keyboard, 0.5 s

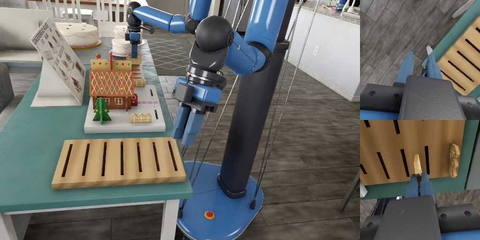R -199 441 1391, 0 100 0, -25 0 97, 7. L 38 331 500, -19 94 -28, -63 10 77, 26. Base. Camera 549, 5 50 86, 100 -9 0

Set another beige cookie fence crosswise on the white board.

R> d36 r23 s101 q19
